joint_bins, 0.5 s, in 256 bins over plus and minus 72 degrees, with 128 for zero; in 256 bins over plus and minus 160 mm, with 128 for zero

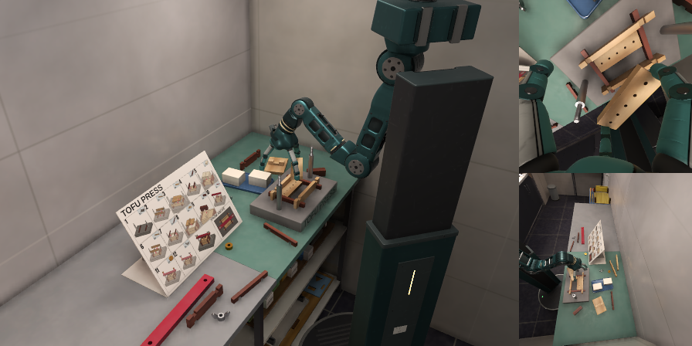R joints -41 6 122 15 -96 155, 329 242 189, 0 -10 -100, -33 -94 9, 148, tips 0 -89 150, 68 40 151, -69 40 151. Torso joints 834. Base. Camera -968 651 1001, 83 -20 -53, -24 -97 -1

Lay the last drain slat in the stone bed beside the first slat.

141 120 110 116 163 150 232 128 128 128 128 128 128 128 128 128 128 128 128 128
